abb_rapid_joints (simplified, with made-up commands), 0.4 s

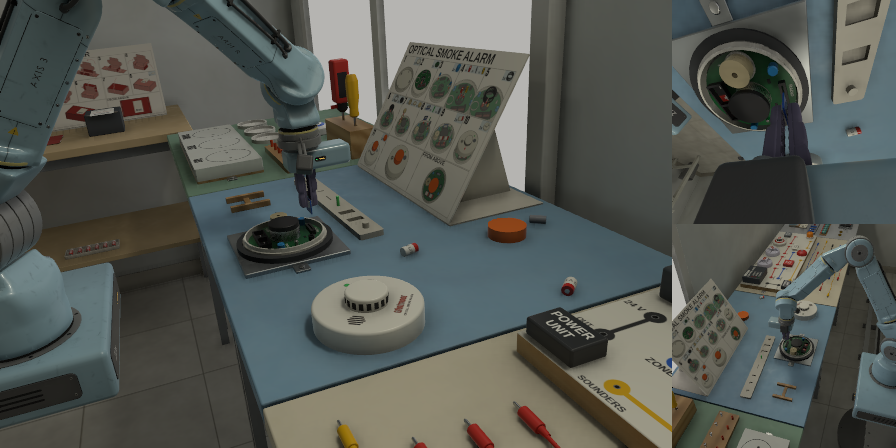R joints 26 31 37 111 -40 54 -79, 522 13 73, 0 0 -100, 100 0 0, 4. Torso joints 440. Base. Camera 302 -836 384, 28 88 -38, 94 -33 -9
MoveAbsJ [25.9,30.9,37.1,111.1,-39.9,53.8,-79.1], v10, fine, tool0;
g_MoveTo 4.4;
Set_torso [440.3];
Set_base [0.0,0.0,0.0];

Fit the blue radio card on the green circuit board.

MoveAbsJ [25.9,31.7,36.2,112.3,-40.3,51.9,-78.1], v40, fine, tool0;
g_MoveTo 1.7;
Set_base [0.0,-0.1,0.0];
